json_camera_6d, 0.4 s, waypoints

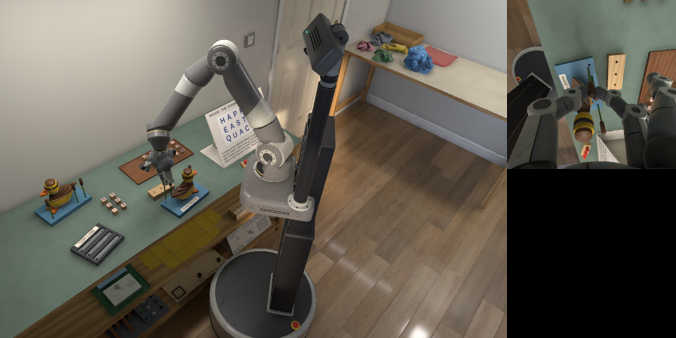R -392 44 1708, -9 67 74, -63 -61 48, 6, tips 0 -16 175, 30 97 176, 0 14 177, -30 95 177. Base. Camera 2202, 8 -74 -67
{"arm": {"position": [-0.392, 0.044, 1.708], "rotation": [-0.773, 0.419, -0.476, -0.628, -0.611, 0.483], "gripper": 0.006, "thumb": [0.000, -0.016, 0.175], "index": [0.030, 0.097, 0.176], "middle": [0.000, 0.014, 0.177], "ring": [-0.030, 0.095, 0.177]}, "base": [0.000, 0.000, 0.000]}

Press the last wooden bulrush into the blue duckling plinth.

{"arm": {"position": [-0.396, 0.053, 1.720], "rotation": [-0.771, 0.416, -0.481, -0.629, -0.610, 0.482], "gripper": 0.000, "thumb": [0.000, 0.006, 0.164], "index": [0.030, 0.096, 0.176], "middle": [0.000, -0.021, 0.158], "ring": [-0.030, 0.096, 0.176]}, "base": [0.000, 0.000, 0.000]}
